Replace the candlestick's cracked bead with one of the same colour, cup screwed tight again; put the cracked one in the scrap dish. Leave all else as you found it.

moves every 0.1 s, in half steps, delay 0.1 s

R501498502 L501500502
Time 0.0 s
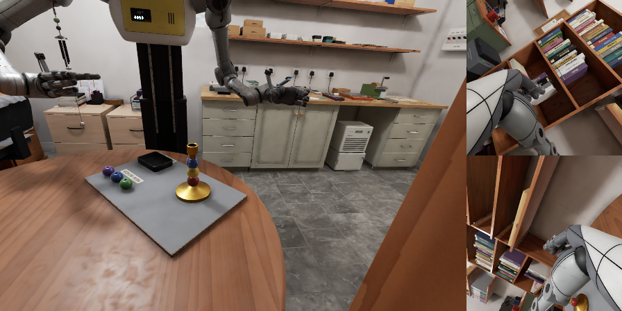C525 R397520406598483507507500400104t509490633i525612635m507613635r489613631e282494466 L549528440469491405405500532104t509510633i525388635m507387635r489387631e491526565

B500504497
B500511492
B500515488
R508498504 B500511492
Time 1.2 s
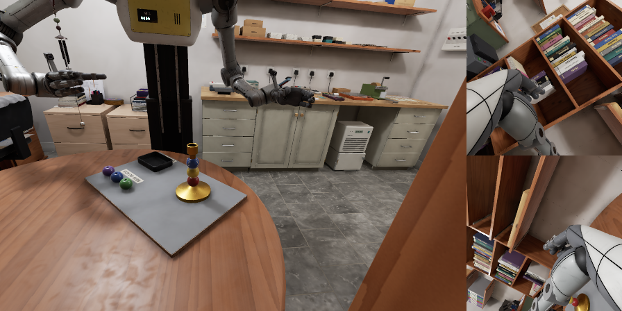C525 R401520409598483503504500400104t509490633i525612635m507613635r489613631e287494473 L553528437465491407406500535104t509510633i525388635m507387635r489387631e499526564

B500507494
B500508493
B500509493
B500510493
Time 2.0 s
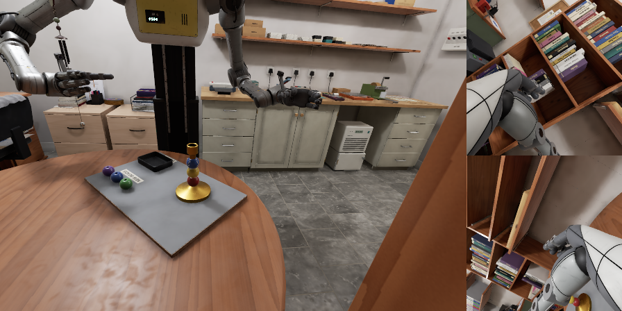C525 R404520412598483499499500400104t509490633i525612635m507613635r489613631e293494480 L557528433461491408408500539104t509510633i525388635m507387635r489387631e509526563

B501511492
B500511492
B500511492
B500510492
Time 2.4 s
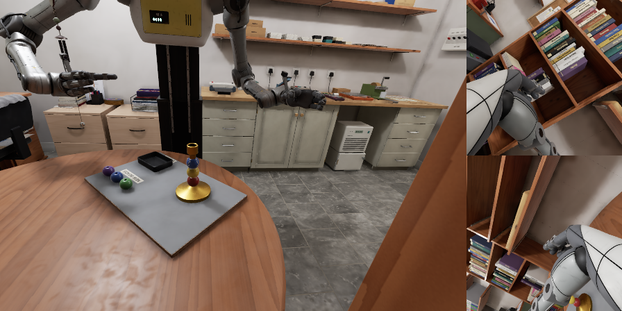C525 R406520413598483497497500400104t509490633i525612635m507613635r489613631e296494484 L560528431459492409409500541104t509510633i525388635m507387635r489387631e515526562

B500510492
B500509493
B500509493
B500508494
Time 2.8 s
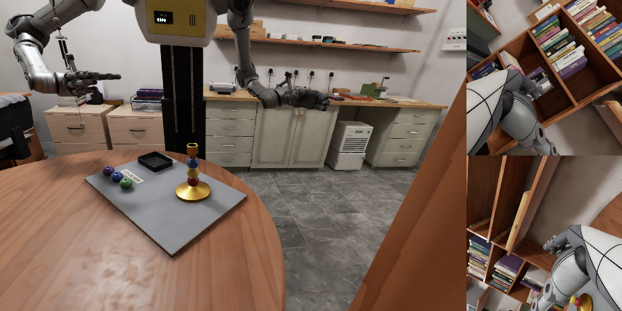C525 R408520414598483495495500400104t509490633i525612635m507613635r489613631e300494488 L562528429457491410410500543104t509510633i525388635m507387635r489387631e520526560

B500507494
B500507495
B500506496
B500505497
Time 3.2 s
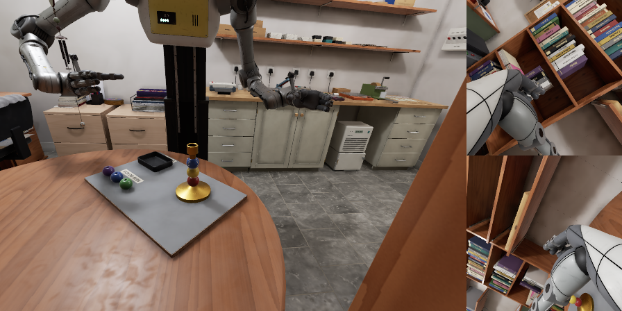C525 R409520415598483493493500400104t509490633i525612635m507613635r489613631e303494491 L564528427455492411411500545104t509510633i525388635m507387635r489387631e524526559

B500504497
B500503497
hold
hold
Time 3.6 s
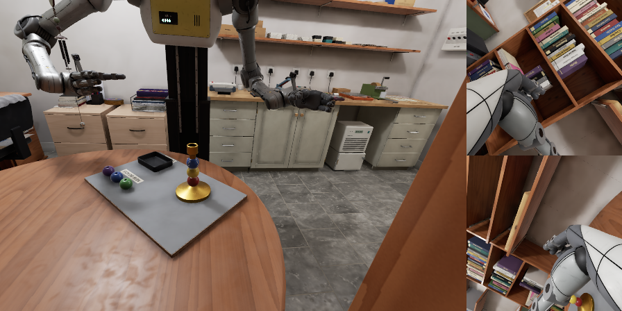C525 R410520416598483492492500400104t509490633i525612635m507613635r489613631e304494492 L564528426455491411411500546104t509510633i525388635m507387635r489387631e526526559

hold
B500501499
B500502499
B500502499
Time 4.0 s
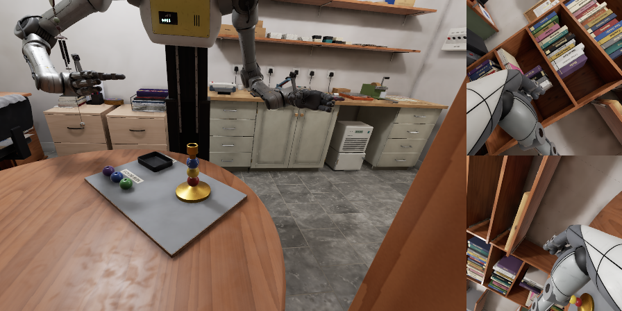C525 R410520416598483492492500400104t509490633i525612635m507613635r489613631e304494492 L564528426454492411411500546104t509510633i525388635m507387635r489387631e526526559

B500503498
B500504497
B500504497
B500504497
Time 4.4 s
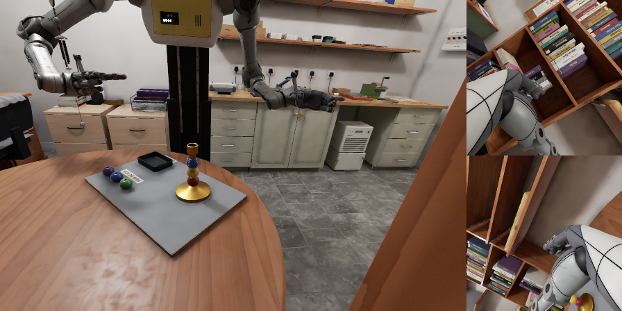C525 R411520416598483491491500400104t509490633i525612635m507613635r489613631e306494493 L565528425454492412411500546104t509510633i525388635m507387635r489387631e528526558

B500504497
B500505496
B500505496
B500505496
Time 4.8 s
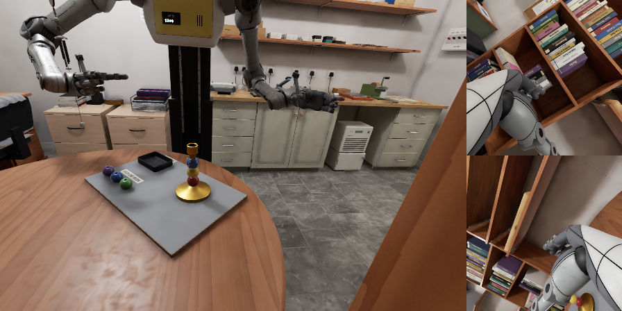C525 R411520417598483490490500400104t509490633i525612635m507613635r489613631e307494495 L566528424453492412412500547104t509510633i525388635m507387635r489387631e530526558

B500505496
B500506496
B500505496
B500505496
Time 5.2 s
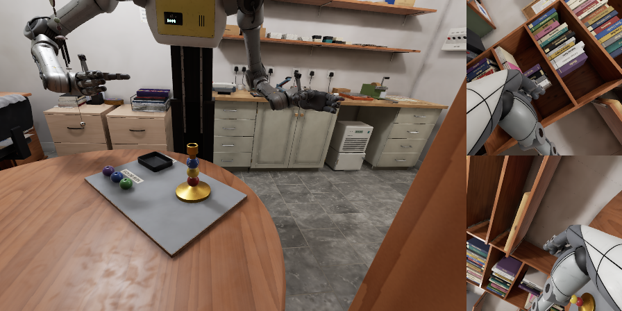C525 R413520418598483489489500401104t509490633i525612635m507613635r489613631e309494497 L567528423452492413412500548104t509510633i525388635m507387635r489387631e533526557

B500505496
B500505497
B500504497
B500503497
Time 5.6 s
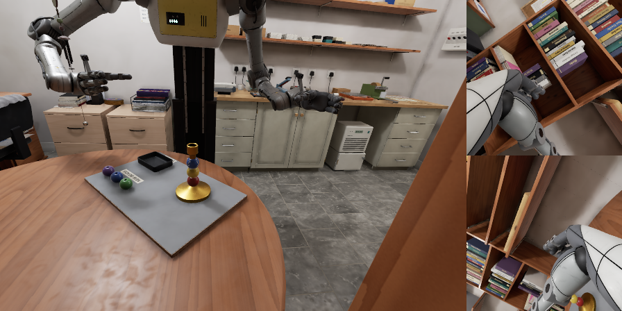C525 R414520418598483488488500401104t509490633i525612635m507613635r489613631e311494499 L568528422451491413413500549104t509510633i525388635m507387635r489387631e535526556

B500503497
B500503498
hold
hold
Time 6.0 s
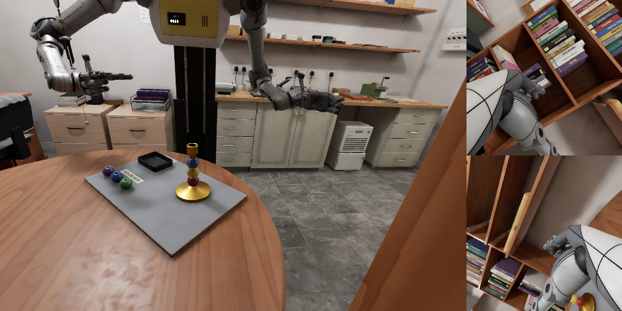C525 R414520418598483487487500401104t509490633i525612635m507613635r489613631e312494500 L569528421450492414413500550104t509510633i525388635m507387635r489387631e537526556

B500501499
hold
hold
hold
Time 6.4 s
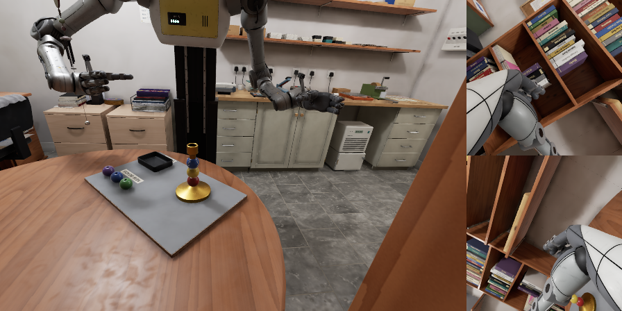C525 R414520419598483487487500401104t509490633i525612635m507613635r489613631e313494500 L569528421450492414413500550104t509510633i525388635m507387635r489387631e538526555

Ri499500500m500498500
Ri497500500m499479498r500489501
Ri494500500m498453484r499455493
Ri493500500m500443458r499438468
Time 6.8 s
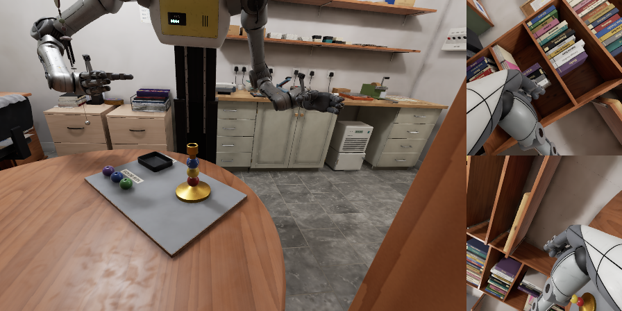C525 R414520419598483487487500401098t509490633i523612635m506597634r489604632e313494500 L569528421450492414413500550104t509510633i525388635m507387635r489387631e538526555

Rm501461455r500449443
Rm502485469r500478451
Rr501496479
Rm500499493r501500494
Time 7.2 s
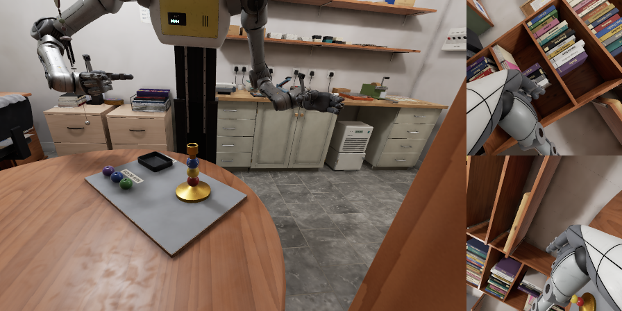C525 R414520419598483487487500401073t509490633i517611635m506547586r488543575e313494500 L569528421450491414413500550104t509510633i525388635m507387635r489387631e538526555

Rr501501497
Rm500500497
Lr499511501
Lr499545493
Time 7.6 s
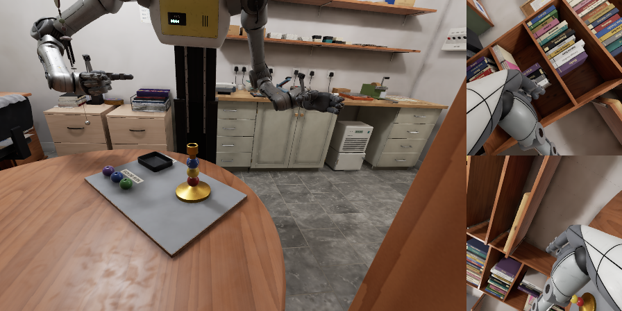C525 R414520419598483487487500401073t509490633i517611635m506547580r489544571e313494500 L569528421450492414413500550104t509510633i525388635m507387635r489387631e538526555

Li501500500r500562468
Lr501551444
Lr502522452
hold
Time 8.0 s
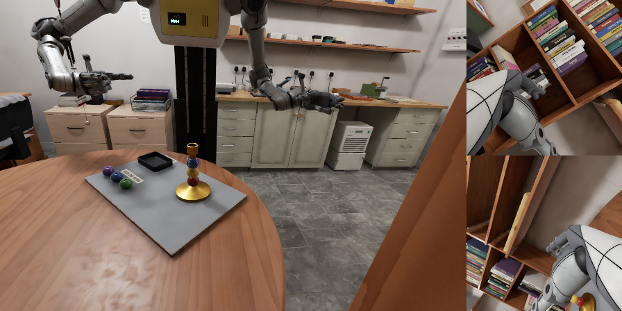C525 R414520419598483487487500401073t509490633i517611635m507547580r489544571e313494500 L569528421450492414413500550104t509510633i526388635m507387635r489456586e538526555

Lr500500492
Rt500502501i499500500 Lt500498501i500501500
R500492494507502491500t501506501i500496501 L493498498502502495500t501494501i500504501m500504500
R499484484521502474500t502509501i500493501 L483498493506508487500t501491501i500507501m500507500
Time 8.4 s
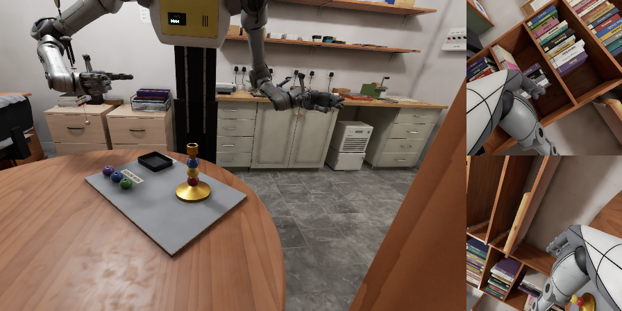C525 R414520418598482487487501401072t509491633i516610635m507547580r489544571e313494500 L569528421450492414413500550104t509509633i526389635m507388635r489457571e538526555

R493476468535504454500t502510500i500491500 L473498488510512480500t502491500i500510500m500510500
R489468455549506434500i500491499 L464498483512516475500i500510500m500510500
R482470449556506423500i500491499 L454494478514520468500i500509499m500510500
R479476446556506419500t501502499i500490500 L444494473518524462500t501497499i500509500m500510500
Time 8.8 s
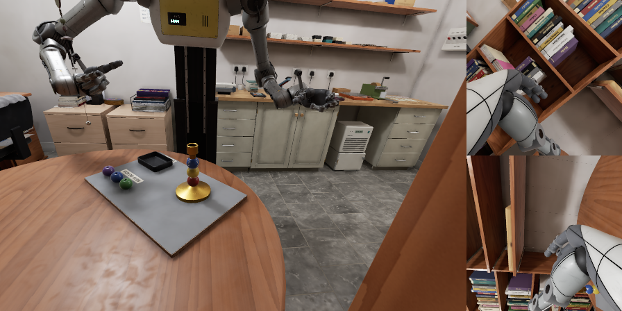C525 R412513410584452474491535407053t511503634i516598635m507547580r489544571e315497499 L561528418442508419420510559082t511498634i526401636m506400635r489457571e545523556

R476486445554506418500t501506500i500490500 L437494471521524457500t501493500i500510500m500511500
R473494446554506418500t502509500i500489500 L434492470520526455500t502491500i500510500m500511500
R471502449551506416500t502510500i500495500 L434492470521526457500t502490500i500511500m500511500
R474512450551506415500t502510500i500495500 L433492471521526457500t502490500i500505500m500505500
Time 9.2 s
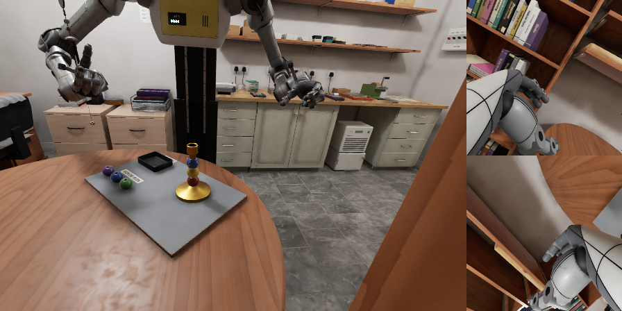C525 R404510397544428446521566428040t512510634i516584635m507547580r489544571e319504497 L548528412436538434437523574060t512491634i526414635m506414635r489457571e563516552

R477522453549504415500t500499500i500499500 L432494469521528457500t502489500i500504500m500505500
R479530457548504413500t500509499i501488498m500500498r500500499 L432494469520528455500t500495500i500504500e625424384
R482536460548506413500t500499500i500499500m500501500r500499500 L430494469520526455500t501483497i499512498m500511497r500499498e613418361
R487542462546508414500t500502500m500500501 L430492469521526457500t500500501i500501500m501500500r500499500e590422344
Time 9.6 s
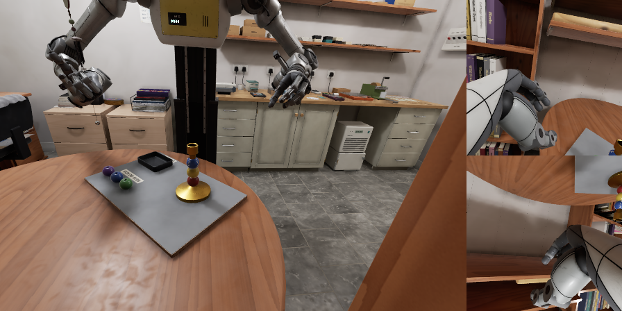C525 R397516385496440420562561451028t513518634i517576634m507547579r489544571e325511496 L533529405442567454461527588043t514480634i526421635m506421635r489457571e588504533

R493548468544508413500t500502500i499504501m500500501r500500501 L430492469521528457500t500499500i500499500m500499500e564430332
R499552473544508413500t501512499i501489499m500500499r500501499 L428494470523528456500t499505501i500494501m500495501
R507556477544508413500t502525495i503475494m500500496r500500497 L428494470522526454500i500497500
R513558483542510413500t500500501i500503500m500500501r500500501 L429496472520526455500
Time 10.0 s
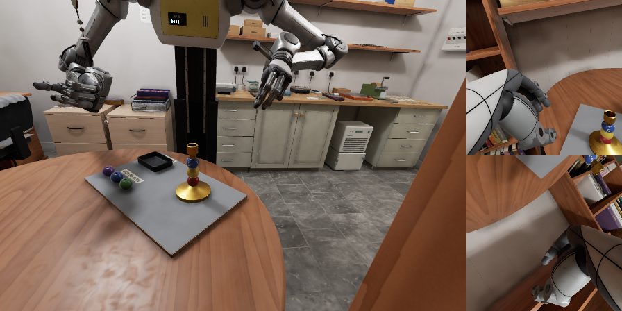C525 R395529377465483408589525462019t514525633i517573635m507547579r489544571e334520497 L519529399461589475487521597040t514477634i525421635m507421635r489456571e602491499

R521560488544512413500i498512502m500500502r500500501 L424498471521528457500
R528560490544514413500t498488502i498515503 L424500471523526456500
R536558494544516413500e545528491 L426504471518530460500
R544556498544516413500e540524488 L429508472511538471500
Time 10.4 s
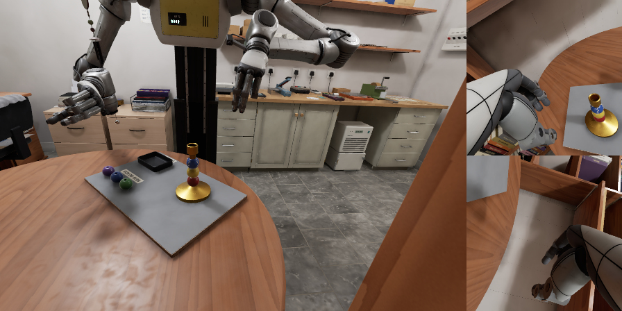C525 R401544374464538415586478453025t514522634i516580636m507547580r489544571e345528497 L504531393490599495511506599042t514478634i525420635m507420635r489456571e594489464

R551552501544518415500e542522486 L431512473507544483500
R557548506545520417500e544522487 L435514476502548493500
R563544510548520418500e547522488 L435518476500552500500
R568540512549522417500e549522489 L436522476499554503500
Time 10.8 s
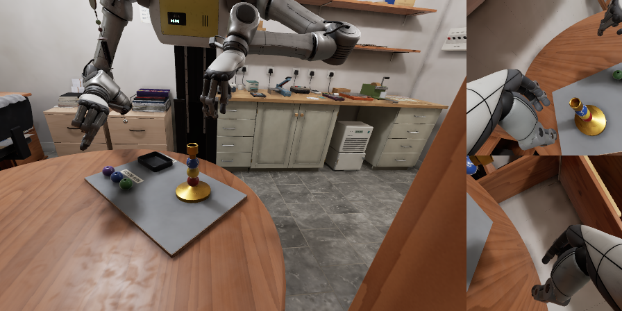C525 R413558375492579439554452431026t514521634i516580636m507547580r489544571e354533495 L490534388502600500544499590042t514478634i525420635m507420635r489456571e584487445

R570536512550524419500e551522489 L438524475499552504500
R572532513551526421500 L441524476499550504500
R575526516554526424500 L446520479499544504500
R579520519557526425500 L455514482499536503500
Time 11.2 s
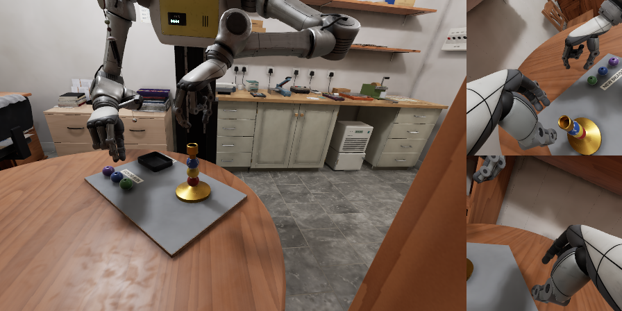C525 R431566378536588469511463408026t514521634i516580636m507547580r489544571e366539494 L477540382501600500574499567042t514478634i525420635m507420635r489456571e577483435

R570514518552524435500 L466512488499528503500
R554510515540518452500 L476508491501520502500
R531504510524510472500 L485504495501512502500
R513500506509504488500
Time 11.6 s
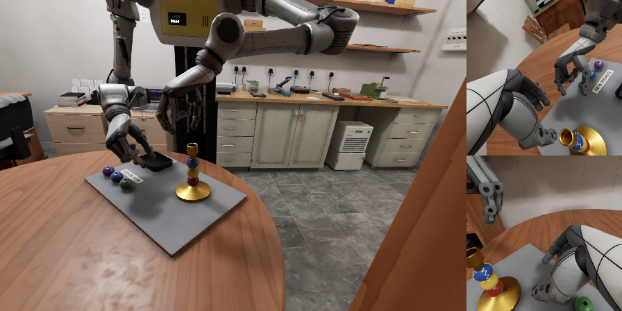C525 R446569382569572489487498401026t514521634i516580636m507547580r489544571e379542494 L470543379501600500586499551042t514478634i525420635m507420635r489456571e572480428

hold
hold
hold
hold
hold
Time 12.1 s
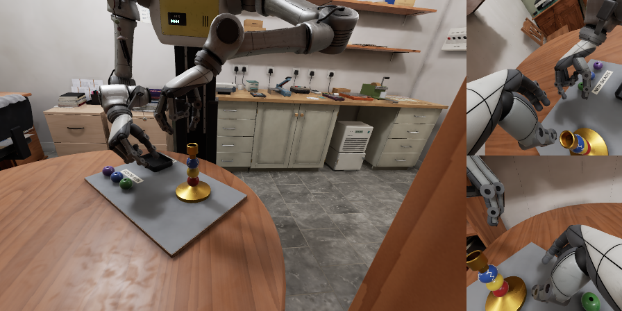C525 R446569383570570490486500401026t514521634i516580636m507547580r489544571e380542494 L470543379500600500586500551042t514478634i525420635m507420635r489456571e571480428

R497498503 L499498504
L498498505
hold
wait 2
Re473494482
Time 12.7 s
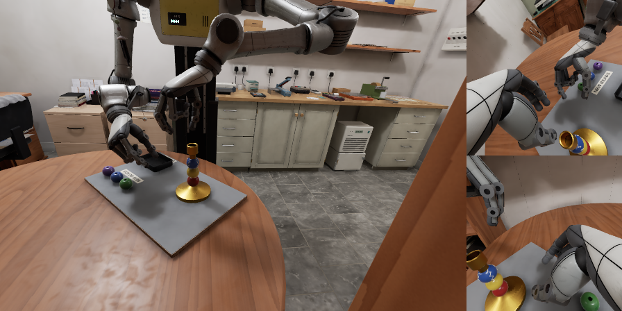C525 R446569383570571490486500401026t514521634i516580636m507547580r489544571e380542495 L470543379500600500586500551042t514478634i525420635m507420635r489456571e571480428

Re435484465
R498498501e415474451
R498498501500500500500e415468445
Re423464442
